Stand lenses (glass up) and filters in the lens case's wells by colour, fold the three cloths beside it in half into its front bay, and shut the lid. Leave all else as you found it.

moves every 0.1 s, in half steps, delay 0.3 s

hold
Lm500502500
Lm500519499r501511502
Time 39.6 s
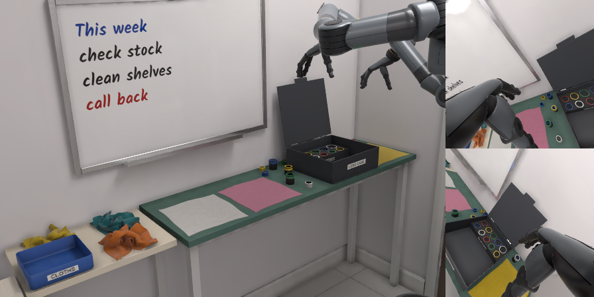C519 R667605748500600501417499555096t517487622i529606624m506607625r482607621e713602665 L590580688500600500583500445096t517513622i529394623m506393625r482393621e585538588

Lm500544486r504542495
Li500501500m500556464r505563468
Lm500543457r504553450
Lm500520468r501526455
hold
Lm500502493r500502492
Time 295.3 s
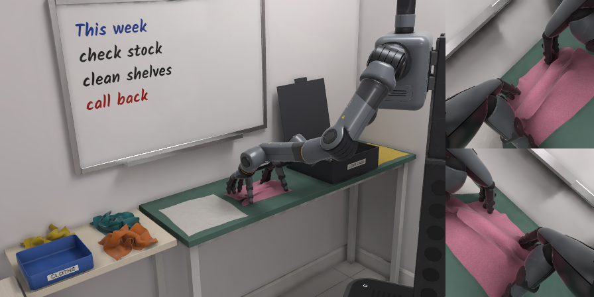C519 R548693686498600501429498570096t517486622i529606623m506606624r482607621e644626710 L514694659498600500545501411096t517513622i529394623m506393625r482393621e589618583

Lm500499500
hold
R500502500 L500502500
R500496500t500503501m500496501 L500498500
R498490504500500500500 L498492502500500500500
R494486508504500502500t500501500m500499501 L498486506504500502500
R490484512506500504500t500499500m500503500 L498482512506500504500
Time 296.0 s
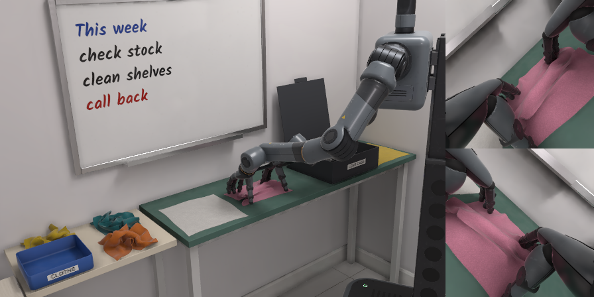C519 R548693686498600501429498571096t517488622i529606623m506604625r482607621e644626710 L514694659498600500545501411096t517513622i529394623m506393625r482393621e589618583

R485484515510500506500t500498499m500504499 L497482520510500506500
R483492519510500506500 L495490522510500506500
R485502515508500504500m500502499 L495502516508500504500
R492508510 L498508510506500502500
R496510502502500502500 L500510504
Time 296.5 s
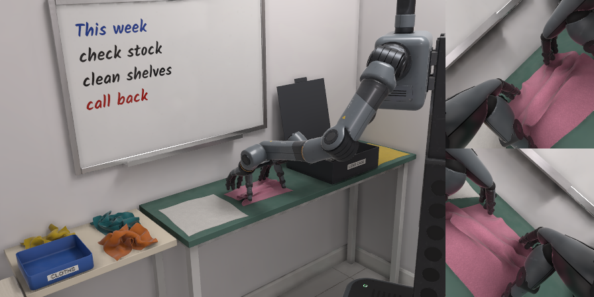C519 R545689689495600506429492570096t517488622i529606623m506606625r482607621e643625711 L513690662495600506545508411096t516513622i529394623m506392625r482393621e590618583

R500510500 L500508500
hold
hold
hold
hold
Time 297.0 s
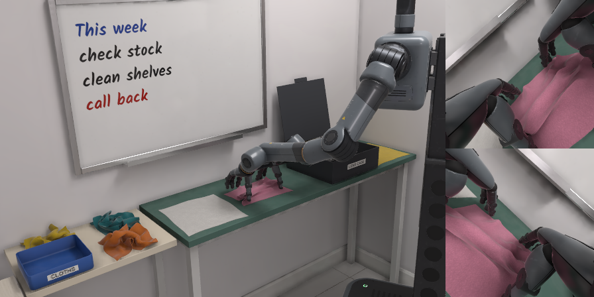C519 R543692691493599509429488570096t517487622i529606623m506607624r482607621e642625710 L513692664493599509545511412096t516513622i529394623m506392625r482393621e590619584

hold
L502502500
R500502500
R500504500 L500504500
R500504500 L498504502t501500500
hold
L500504500
hold
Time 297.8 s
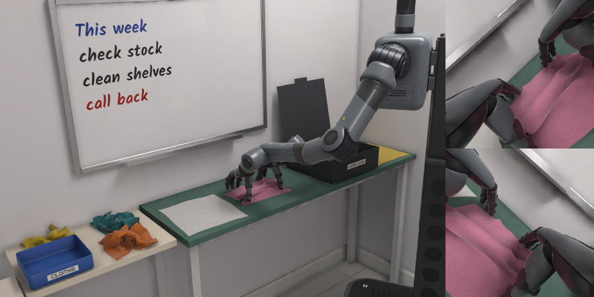C519 R543692691493599509429489570096t517487622i529606623m506607624r482607621e641625710 L513692664493599509545511412096t516513622i529394623m506392625r482393621e590619584

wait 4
Rt500500499 Lt501498500
hold
hold
Rt500502500 Lt501497501
Rt500504501 Lt501496501
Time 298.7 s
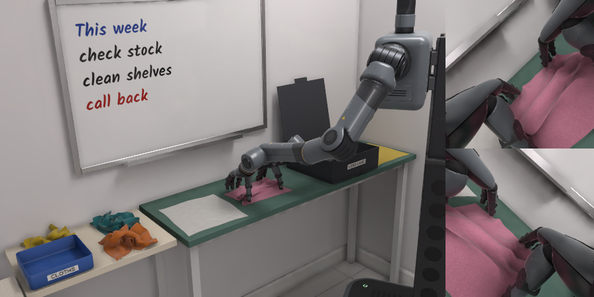C519 R543692691493599509429489570096t517487621i529606623m506607624r482607621e641625710 L513693664493599509545511411096t517513621i529394623m506392625r482393621e590619584

Rt501505502 Lt502495502
Rt501505502 Lt502494501
Lt501496501
hold
Lt501497501
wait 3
Rt501503500
hold
hold
Rt501502501
hold
hold
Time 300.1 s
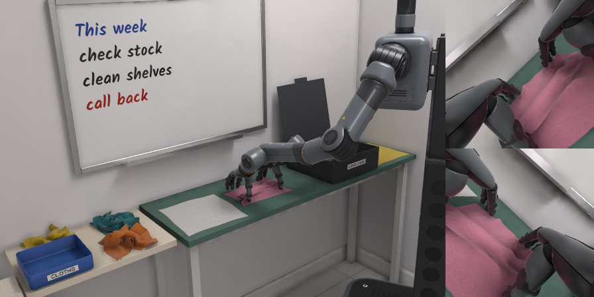C519 R543692690493599509429489570096t517490622i529606623m506607624r482607621e641625710 L513693664493599509545511411096t517511622i529394623m506392625r482393621e590619584

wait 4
Lt500497500
R502504498 L502502498
R504504494 L504502494
R506504492t500501500 L506504492t501498501
R506504490 L506504492
R508506488 L508506490
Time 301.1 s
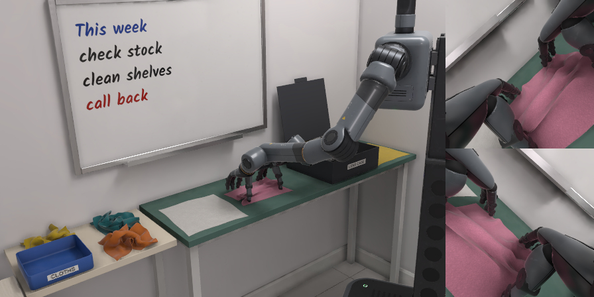C519 R544692690493599509429489570096t517493623i529606623m506607624r482607621e642625710 L513692663493599509545511411096t517508622i529394623m506392625r482393621e590619584

R508506488 L508506488
R511506486t502496499 L509508486500500500500
R509506484 L509508484t503504499
R509506484 L511508482t503504499
R509504484t502493499 L511508482t503505499
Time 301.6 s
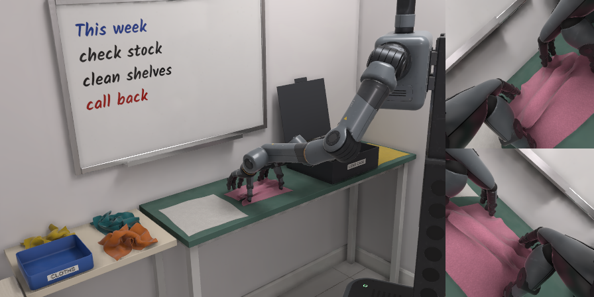C519 R545692688493599509430489570092t517498623i529606623m506607624r482607621e643626709 L515692662493599509545511411094t516503623i529394623m506392625r482393621e591619581

R511504484 L509508484
R509504486t502494499 L509508486t503506499
R508504488t502495499 L511508486
R508506490 L511508486
R506504492 L508508488
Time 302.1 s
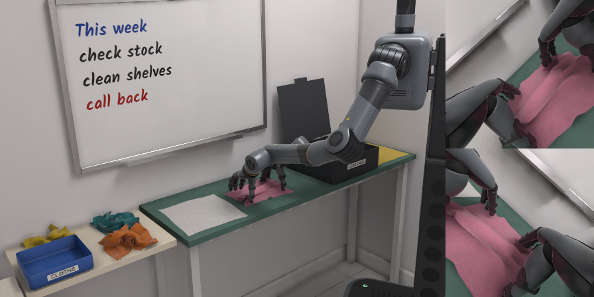C519 R547692685493599509429489570093t518497623i529606623m506607624r482607621e644626708 L517692659493599509545511411092t518501623i529394623m506392625r482393621e593619579

hold
hold
hold
hold
hold
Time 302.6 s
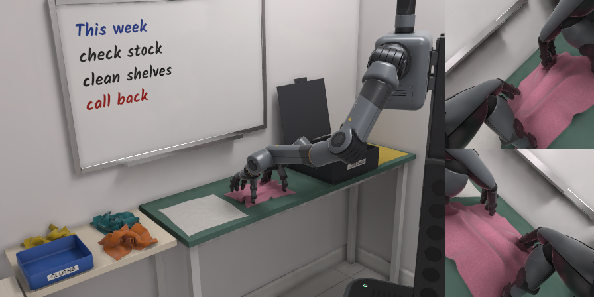C519 R548692684493599509429489570094t519497623i529606623m506607624r482607621e644626708 L518692658493599509545511411092t519501623i529394623m506392625r482393621e594619577

hold
hold
Rt500495499
hold
hold
hold
hold
hold
hold
Rt499496500
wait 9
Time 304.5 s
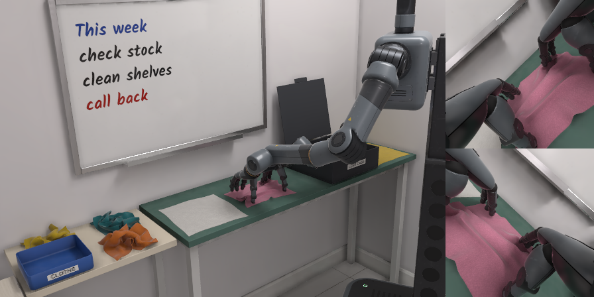C519 R548692684493599509430489570094t518496623i529606623m506607624r482607621e644626708 L518692658493599509545511411092t518501623i529394623m506392625r482393621e594619577

Lt501506499
hold
hold
hold
hold
R502506498
hold
hold
hold
hold
hold
hold
hold
hold
hold
hold
hold
Lt500506499
hold
hold
hold
hold
hold
hold
hold
hold
hold
hold
Lt501506499
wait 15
Lt502506500
hold
hold
hold
Lt501507498
hold
hold
hold
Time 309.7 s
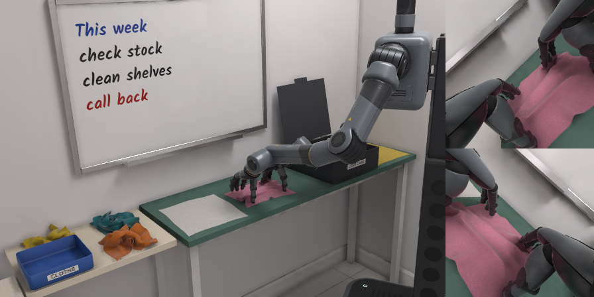C519 R548692684493599509430489570094t518496623i529606623m506607624r482607621e644626708 L518692658493599509545511411091t519501624i529394623m506392625r482393621e594619577

Lt501506499
hold
hold
hold
hold
hold
hold
hold
hold
hold
hold
Rt499496499
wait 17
R502504498502498500500 L502508494502498500500
R502502498506498502500 L502504494506498502500
R504500496510500506500t500496499 L504504492510500506500
R506500492512500508500 L509504486510500506500
R508502490512500508500 L511504482510500506500
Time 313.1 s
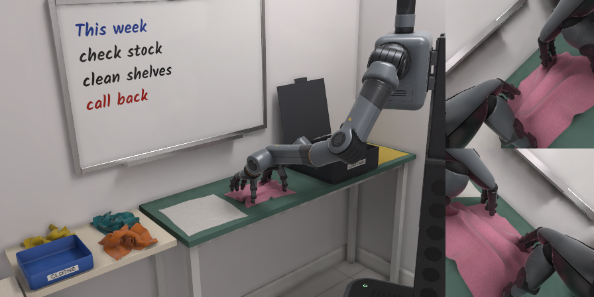C519 R548692684493599509429488570094t518496623i529606623m506607624r482607621e644626708 L517692658492599509545512412092t519502623i529394623m506392625r482393621e595619577

R510504490512500508500t500496499 L513506482512500506500t500506499
R510506488510500506500 L511508480510500506500
R510508488 L511512480506500504500
R508510490t500493499 L511514482
R508508490502500500500 L511514480
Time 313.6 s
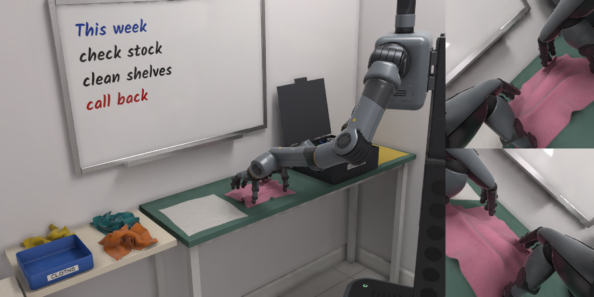C519 R549690682486597519431476568091t518500623i529606623m506607624r482607621e645627706 L519691655485597519543524413089t519499624i529394623m506392625r482393621e598618572

R508508488t501490499 L513512478
R511508486 L513512478
R511506486 L511512480
R508506488t502488499 L511512480
R508506490 L511512480t501512499
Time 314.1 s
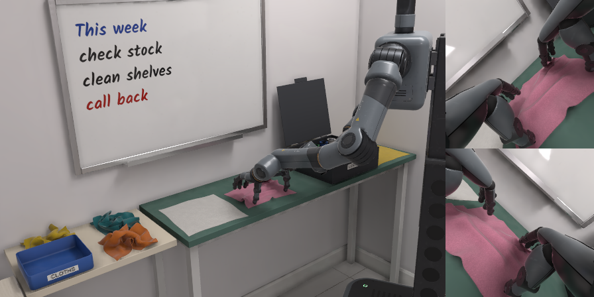C519 R551690681485597520431475568086t518504624i529606623m506607624r482607621e646627705 L521691653484597520543525413086t518496624i529394623m506392625r482393621e600617568

R508506488 L511512480
R508508488t502489498 L513510480
R508506488 L513512480
R509506486 L511512482t501512498
R508506488 L511512480
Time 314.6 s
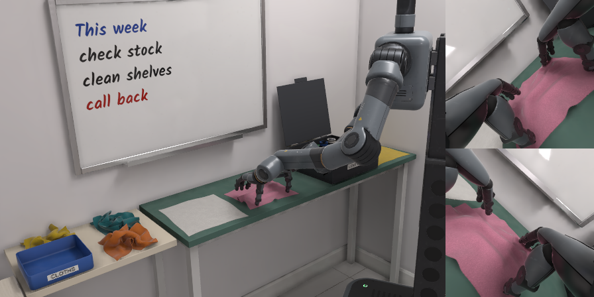C519 R553690679485597520431475568087t519503625i529606623m506607624r482607621e646627704 L523690649484597520543525413087t519496625i529394623m506392625r482393621e602616566

R508506488 L513512480t501514497
R508506488 L513512480
R506506488t500491498 L511512482t501512498
R504506492 L509510486
hold
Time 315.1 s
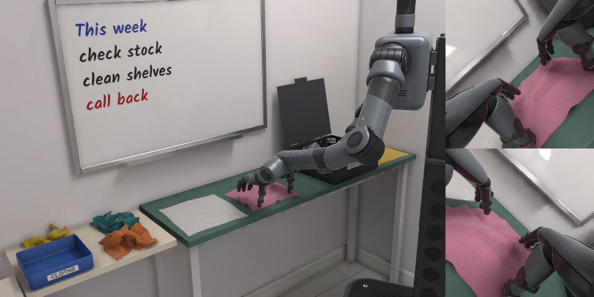C519 R554690677485597520431475568090t520501624i529606623m506607624r482607621e647628704 L525690647484597520543525413087t519497624i529394623m506392625r482393621e604615563

Rt500492499
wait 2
Lt501510499
hold
Rt500492499 Lt500510498
hold
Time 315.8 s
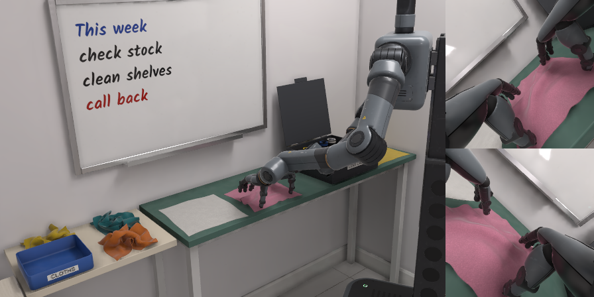C519 R555690676485597520431475568089t519501624i529606623m506607624r482607621e647628703 L526690645484597520543525413088t519497625i529394623m506392625r482393621e604614562

hold
Rt499491498
hold
hold
Lt500510499
R502506498
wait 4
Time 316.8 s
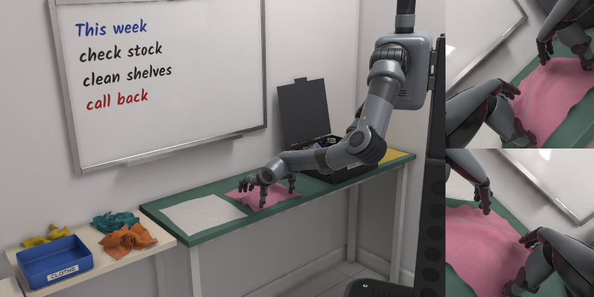C519 R555690676485597520431475568089t519501624i529606623m506607624r482607621e647628703 L526690645484597520543525413088t519498624i529394623m506392625r482393621e604614562

hold
hold
hold
Lt499510498
Lt499511498
hold
Lt499510498
hold
hold
Lt500510499
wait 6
Lt500511498
hold
hold
hold
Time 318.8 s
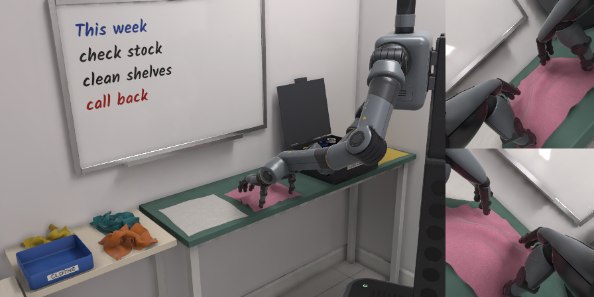C519 R555690676485597520431475568090t518500623i529606623m506607624r482607621e647628703 L526690645484597520543525413088t519497624i529394623m506392625r482393621e604615562

hold
hold
hold
Rt499491498
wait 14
Rt498492499
hold
hold
Rt499492499
hold
hold
hold
hold
hold
hold
hold
hold
hold
hold
hold
hold
Rt500491498
hold
hold
hold
hold
hold
Lt499511498
hold
hold
Lt500510498
hold
hold
hold
hold
hold
hold
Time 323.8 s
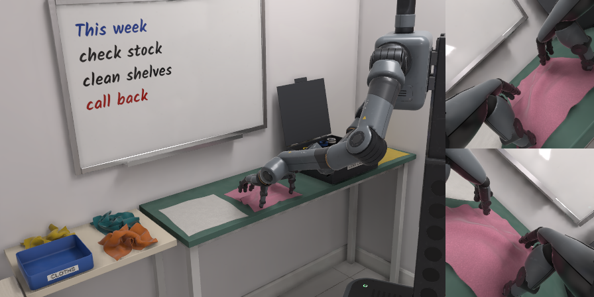C519 R555690676485597520431475568090t519500623i529606623m506607624r482607621e647628703 L526691645484597520543525413088t519498624i529394623m506392625r482393621e604615562

hold
R502502498 L502506496
R500500500e494498510 L500502496
R498494502e489496516 L500494500
R498490504e491496516 L498488502
Rt499496500e496496510 L498488504t499504500
R500496500t499495500 Lt499505500
Rt499496500 Lt498505500
R500500500 Lt499504499
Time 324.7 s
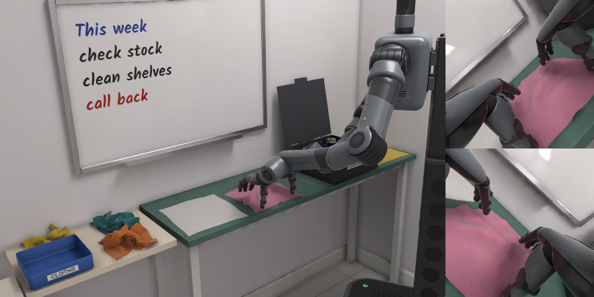C519 R555689676485597520431475568096t518492622i529606623m506607624r482607621e646627706 L525689645485597520543525413096t519507622i529394623m506392625r482393621e605614562

hold
hold
hold
hold
hold
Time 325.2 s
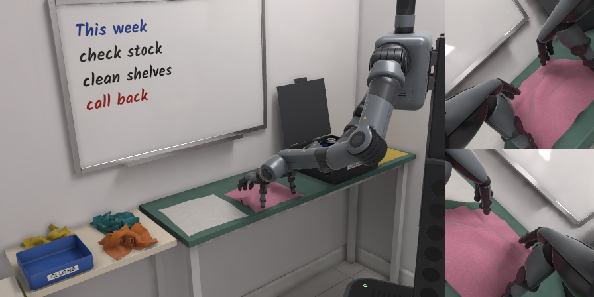C519 R554689676485597520431475568096t517487622i529606623m506607624r482607621e646627706 L525689646485597520543525413096t517513622i529394623m506392625r482393621e604614562

hold
R496490506498500500500t500502501i500498501m500497500r500497500 L489490514494500496500t500494502i499506501m500503500r500503500
R493482514494500498500t500507501i499492501m500492500r501492500 L479480527490500494500t500488502i499512501m500508500r501508500
R489486520490500494500t500511501i499489501m500487500r501488500 L475484531488500492500t500485502i499515501m500512500r501512500
R487494522486500489500t499511501i499489500m500488500r501488500 L479496529486500489500t500488500i499512500m500512500r501512500
R485498519484500489500t499513500i499489500m500488500r501488500 L479500527486498489500t500492499i500505500m500512500r501512500
R487500518484500489500t500511501i500495501m500498500r501494500 L479500525486498491500t500497499i500504500m500505500r500505500
